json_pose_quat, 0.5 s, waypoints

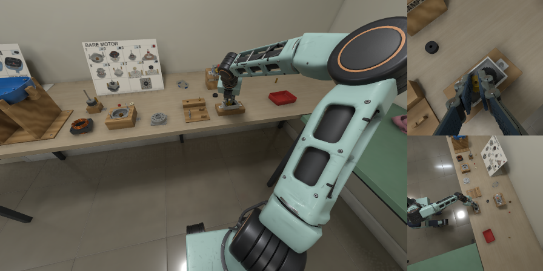R 659 -94 77, 54 -23 -81, -39 -92 1, 13. Base. Camera 0 125 502, 69 -9 -72, -12 -99 0
{"arm": {"position": [0.659, -0.094, 0.077], "rotation": [0.063, 0.933, -0.187, 0.302], "gripper": 0.013}, "base": [0.000, 0.000, 0.000]}

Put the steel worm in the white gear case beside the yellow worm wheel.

{"arm": {"gripper": 0.028}}
